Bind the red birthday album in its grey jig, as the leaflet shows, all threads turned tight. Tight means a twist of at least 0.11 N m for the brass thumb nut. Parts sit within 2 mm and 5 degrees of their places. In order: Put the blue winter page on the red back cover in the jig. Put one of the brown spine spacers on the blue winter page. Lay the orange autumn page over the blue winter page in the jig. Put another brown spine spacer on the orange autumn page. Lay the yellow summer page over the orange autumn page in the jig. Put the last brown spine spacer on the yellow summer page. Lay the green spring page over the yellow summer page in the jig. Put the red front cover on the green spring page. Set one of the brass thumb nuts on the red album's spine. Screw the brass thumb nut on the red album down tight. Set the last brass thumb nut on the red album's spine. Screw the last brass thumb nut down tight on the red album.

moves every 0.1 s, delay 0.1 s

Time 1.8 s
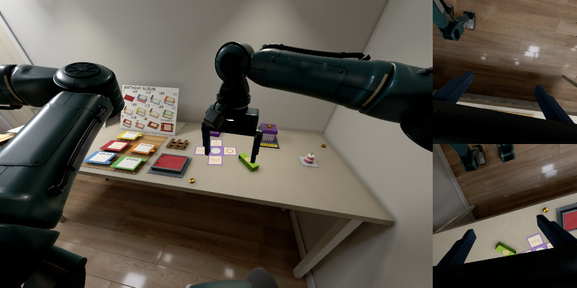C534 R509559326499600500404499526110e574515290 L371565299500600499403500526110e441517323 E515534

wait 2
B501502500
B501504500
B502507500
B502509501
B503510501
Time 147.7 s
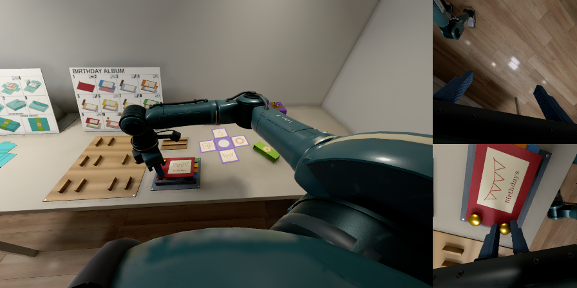C543 R450604327500600500535500406021e524552340 L361562183501600499416500446110e391514252 E467544

R500503499500556500500
R500503500500556500500e500505499
R500503500500555500500
R500503500500555500500
R500503500500556500500
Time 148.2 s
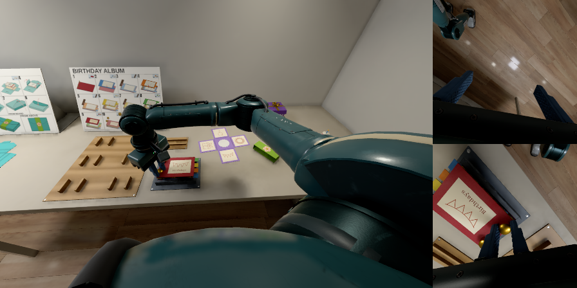C543 R450604327500600500437500422021e524555339 L361561183501600499416500446110e391513252 E467544

R500503500500556500500
R500503500500556500500e500507498
R500503500500556500500
R500503500500556500500
R500503500500556499500e499507498
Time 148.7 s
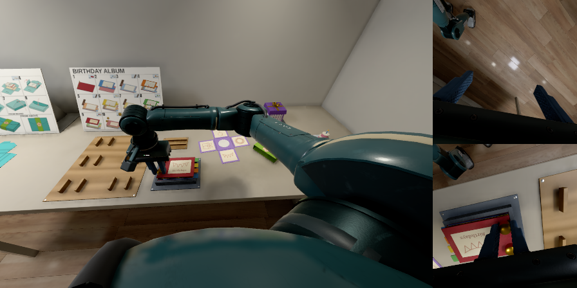C543 R450605327499600500404500526021e524560338 L361562183501600499416500446110e391514252 E467544

R500503500500554499500
R500503500500543500500
R501503500500531500500
R501503500500517499500
R501503500500507499500
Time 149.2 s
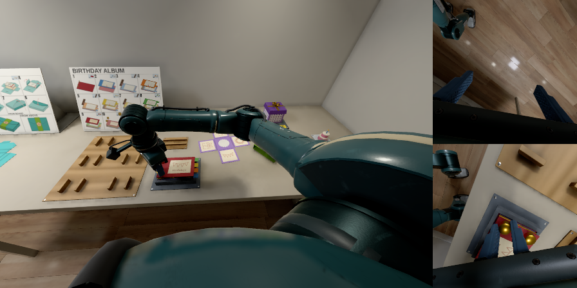C543 R450604327500600500435500576021e523562337 L361561183501600499416500446110e391513252 E467544

hold
hold
R501503500500500500510
hold
hold
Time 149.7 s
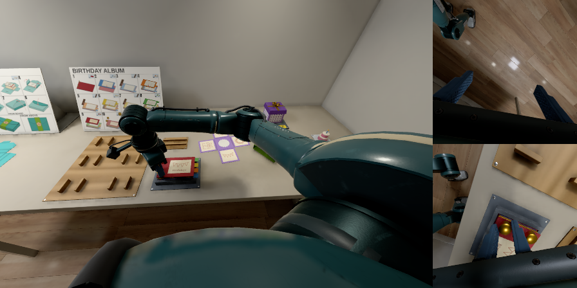C543 R450605327500600500435500576031e523562337 L361561183501600499416500446110e391513251 E467544

R500500500
R500500500500498500500
R500500500500491500500
R500500500500481500500
R500500500500465500500
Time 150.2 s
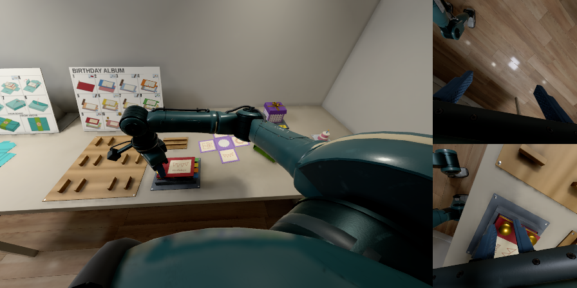C543 R450605327500600500425500566031e523562337 L361561183501600499416500446110e391513252 E467544

R500500500500452500500e500490503
R500499500499447500500
R500499500500446500500
R500500500500445500500
R500500501500445500500
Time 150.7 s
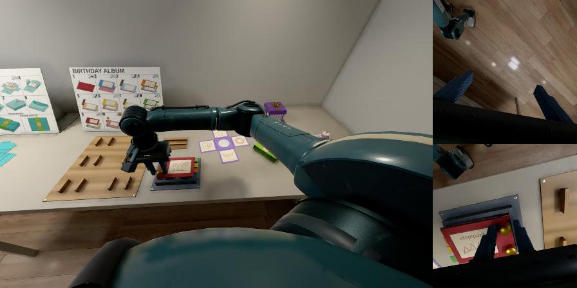C543 R450605327500600500403500474031e524558338 L361561183501600499416500446110e391514252 E467544

R500500501499445500500e500492502
R500500500499445500500
R500500500500445500500
R500500500500445500500
R500500500500445500500e500492502
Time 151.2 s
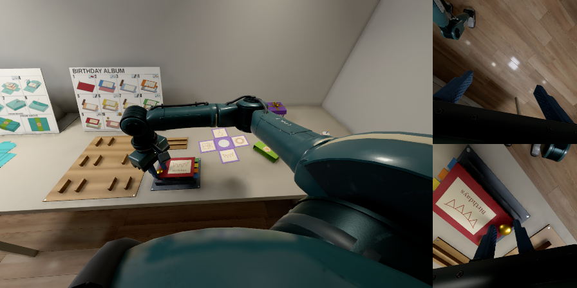C543 R450605327500600500474500403031e524555339 L361562183501600499416500446110e391514252 E467544

R500500500500445500500
R500499500500445500500
R500499500499445500500
R500500500500445500500
R500500500500446500500e500493501
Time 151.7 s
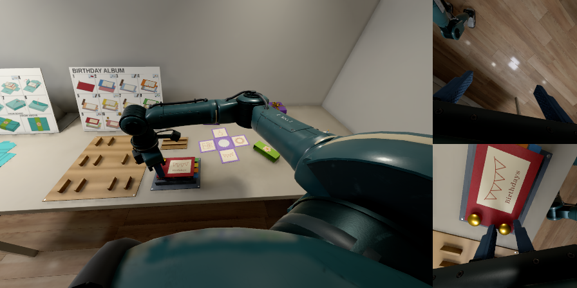C543 R450605327500600500570500429031e524552340 L361561183501600499416500446110e391513252 E467544

R500500500500445500500
R500500500500445500500
R500500500499445500500
R500499500499445500500
R500500500500445500500e500494501
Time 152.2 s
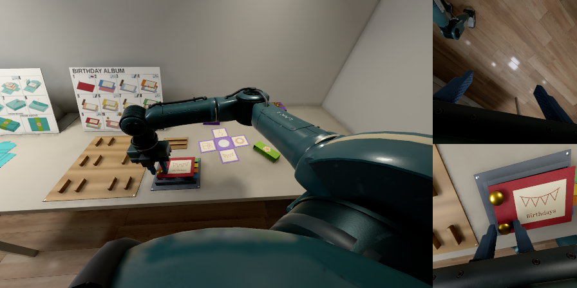C543 R450605327500600500597500525031e524549340 L361562183501600499416500446110e391514252 E467544

R500500500500445500500
R500500500500446500500
R500500500499448500500
R500500500499459500500
R500500500500473500500
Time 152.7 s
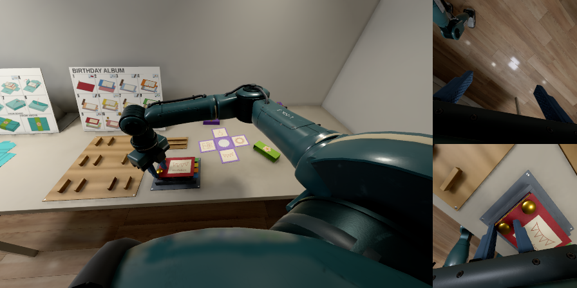C543 R450605327500600500536500593031e523548340 L361561183501600499416500446110e391513252 E467544

R500500500500486500500
hold
hold
R500499500
R499499500500501500491
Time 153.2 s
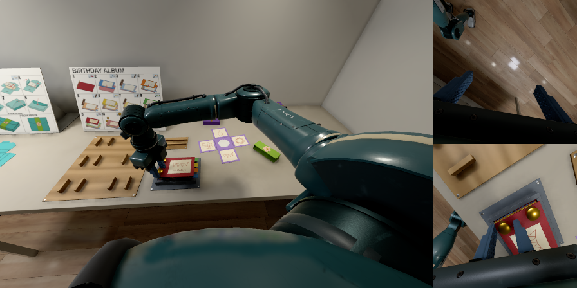C543 R450604327500600500524500597031e523547340 L361561183501600499416500446110e391513252 E467544

R499499500
R500499500500500500491
R500500500500500501491
hold
R500500500500500500491
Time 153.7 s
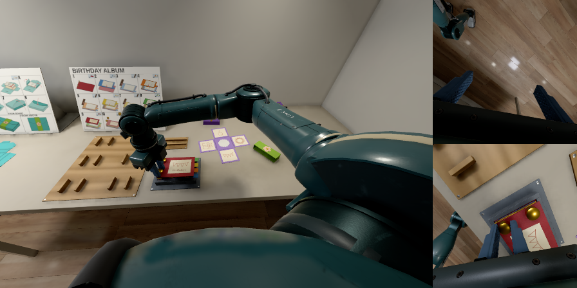C543 R450604327500600500525500597021e524547340 L361561183501600499416500446110e391513252 E467544

R500500500500502500500
R500500500500511500500e499497500
R500500500500523500500
R500500500500538500500
R500500500500549500500
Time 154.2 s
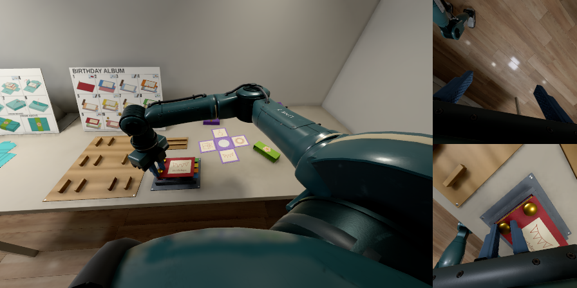C543 R450605327500600500556500583021e524548340 L361562183501600499416500446110e391514252 E467544

R500500500500554500500e500501500
R500500500500555499500
R500500500500555499500
R500500500501555500500
R500500500501555500500
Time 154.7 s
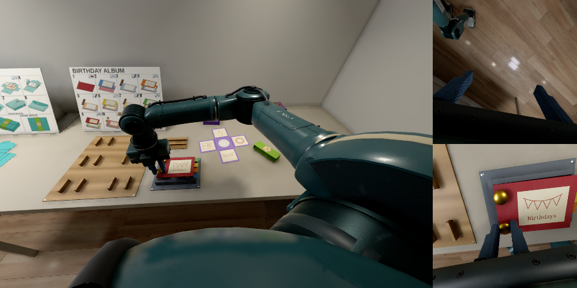C543 R450604327500600500600500494021e524549340 L361561183501600499416500446110e391513252 E467544

R500500500500555500500e501502500
R500500500500555500500
R500500500500555500500
R500500500500554499500
R500500499500555499500
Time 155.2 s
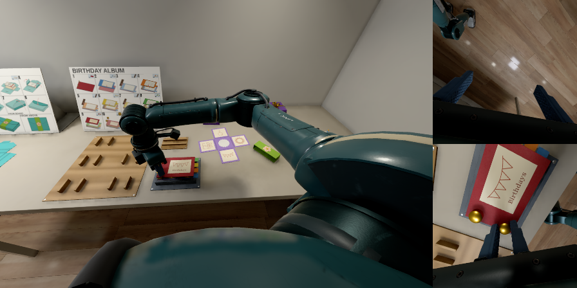C543 R450604327500600500546500411021e524552340 L361561183501600499416500446110e391513252 E467544

R500500499500555500500e499503499
R499500500500555500500
R499500500500555500500
R500500500501555500500
R500500500501555500500e500504499
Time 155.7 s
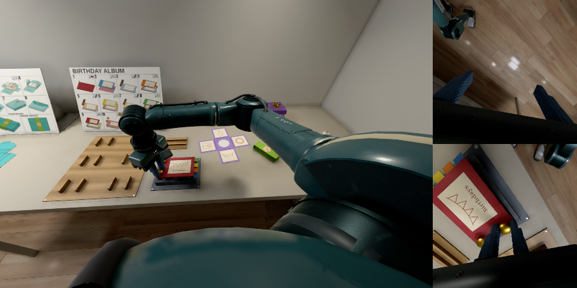C543 R450605327500600500446500416021e523555339 L361562183501600499416500446110e391514252 E467544

R500500500500555500500
R500500500500555500500
R500500500501555500500
R499500500501555500500e499504499
R500500500500555500500
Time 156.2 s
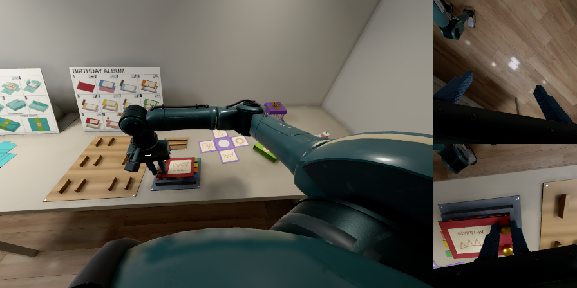C543 R450605327500600500401500515021e523558338 L361561183501600499416500446110e391513252 E467544

R500499500500555500500
R500500500500553500500
R500500500500543500500
R500500500500531500500
R500500499500517499500e499499500
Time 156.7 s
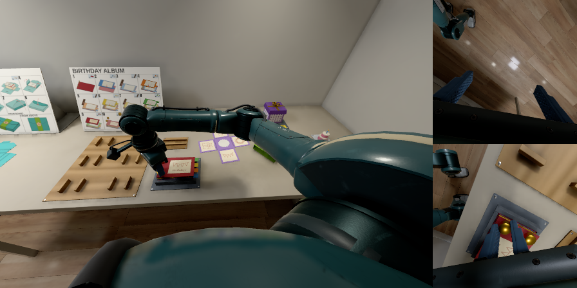C543 R450605327500600500438500579021e523562337 L361561183501600499416500446110e391513252 E467544

hold
hold
hold
R500499500500500500510
hold
hold
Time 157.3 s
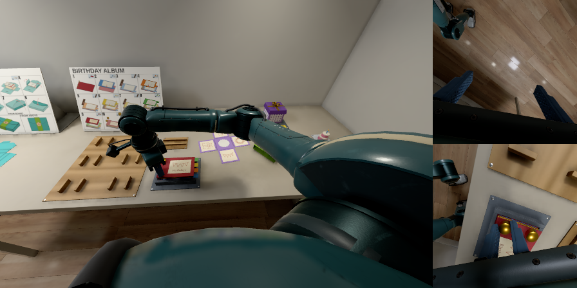C543 R450604327500600500442500582031e523561337 L361561183501600499416500446110e391513252 E467544

hold
R500500500500494500500
R500500500500482500500
R500501500499468500500
R500500500499456500500
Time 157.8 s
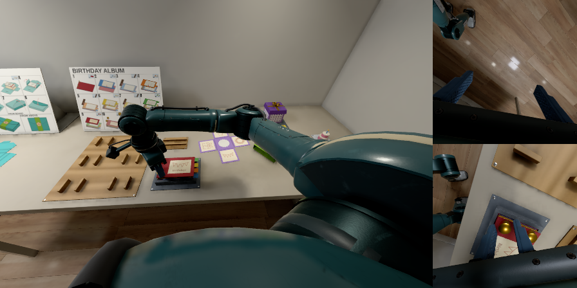C543 R450604327500600500428500569031e523560338 L361561183501600499416500446110e391513252 E467544

R500500501500448500500
R500500500500445500500e501490503
R500500500500445500500
R500500500500446500500
R500500500499445500500
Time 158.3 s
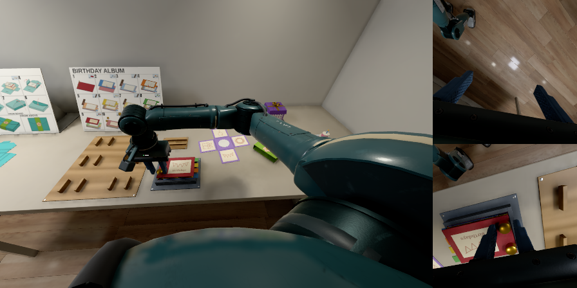C543 R450604327500600500403500478031e523556339 L361561183501600499416500446110e391513252 E467544

R500500500499445500500
R500500501500446500500e500492502
R500500500500445500500
R500500500500445500500
R500500500499445500500
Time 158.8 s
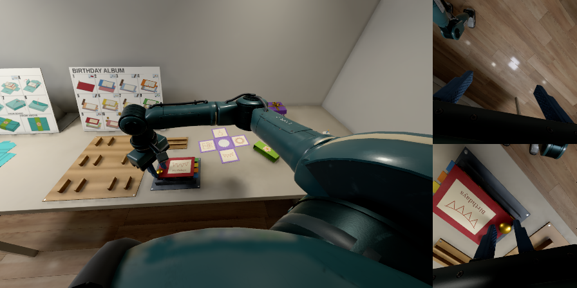C543 R450604327500600500480500402031e524553339 L361561183501600499416500446110e391513252 E467544

R500500500499445500500
R500500500500445500500e500493501
R500500500500445500500
R500500500500445500500
R500501500500445500500
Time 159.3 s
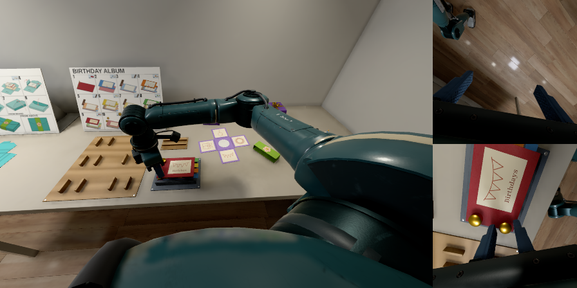C543 R450605327500600500568500426031e523551340 L361562183501600499416500446110e391514252 E467544

R500500500500445500500
R500500500499445500500e499493501
R500500500499445500500
R500499500500446500500
R501500500500446500500
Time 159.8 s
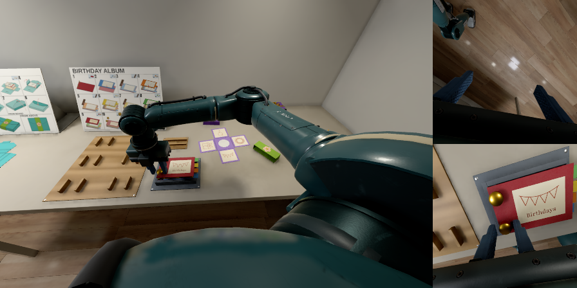C543 R450605327500600500595500531031e523548340 L361561183501600499416500446110e391514252 E467544

R500500500500445500500
R500500500499445500500e501494501
R500500500499451500500
R500500501500462501500
R500500500500476500500
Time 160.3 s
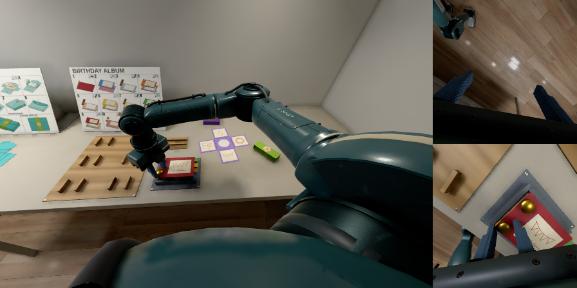C543 R450604327500600500538500593031e524547340 L361561183501600499416500446110e391513252 E467544

R500500500500490500500
hold
hold
hold
hold
R500500499500500500491
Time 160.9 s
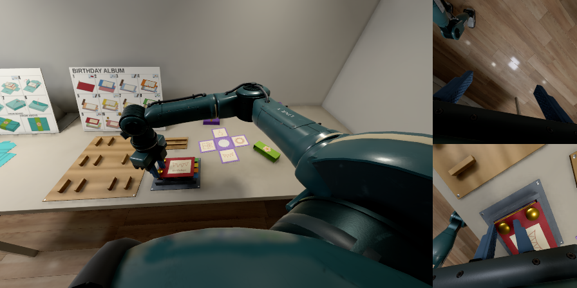C543 R450604327500600500524500597031e523547340 L361561183501600499416500446110e391513252 E467544

hold
hold
R500500500500500500491
hold
hold
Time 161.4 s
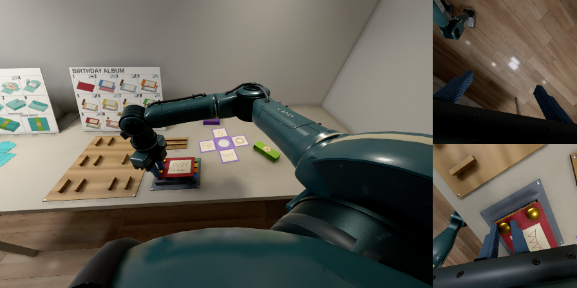C543 R450604327500600500524500597021e523547340 L361561183501600499416500446110e391513252 E467544

R500500500500502500500
R500500500500511500500
R500500500500524500500
R500500500500538500500
R500500500500549500500e500500500
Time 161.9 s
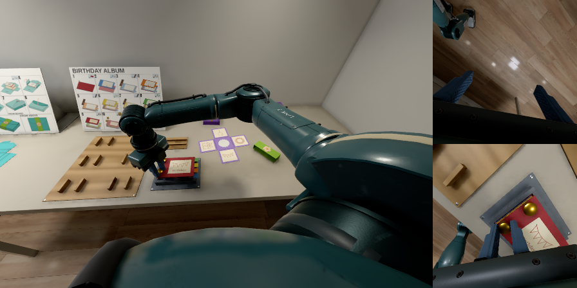C543 R450604327500600500563500577021e524548340 L361561183501600499416500446110e391513252 E467544

R500500500500554500500
R500500500500555500500
R500500500500555500500
R500500500501554499500
R500500500501555499500e498503499
